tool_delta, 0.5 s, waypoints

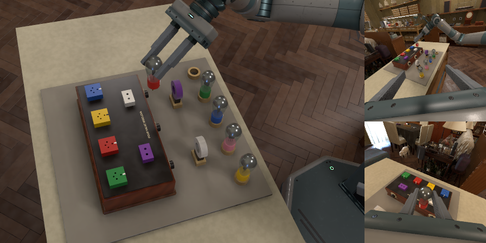R -16 720 657, -62 58 -52, -64 0 77, 41. L 435 646 365, -68 42 59, 66 0 76, 128. Camera 949, 6 82 57, 100 -8 0

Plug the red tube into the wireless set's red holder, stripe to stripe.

R593450646539502472490 L500500499500500500500
